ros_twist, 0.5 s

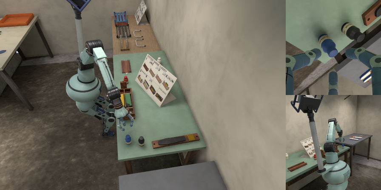R 266 -616 141, 21 -45 -87, 37 -78 50, 51, tips 0 -33 147, 29 17 146, -30 17 146. Base. Camera 295 -1270 1139, 9 68 -73, 99 -14 -1

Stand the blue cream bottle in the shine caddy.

twist: {linear: {x: -0.006, y: -0.036, z: -0.044}, angular: {x: 0.00, y: 0.00, z: 0.00}}
gripper: {position: 0.052}
thumb: {thumb_x: 0.000, thumb_y: 0.000, thumb_z: 0.000}
index: {index_x: 0.000, index_y: 0.000, index_z: 0.000}
middle: {middle_x: 0.000, middle_y: 0.000, middle_z: 0.000}
cmd_vel: {linear: {x: 0.000, y: 0.000}, angular: {z: 0.000}}
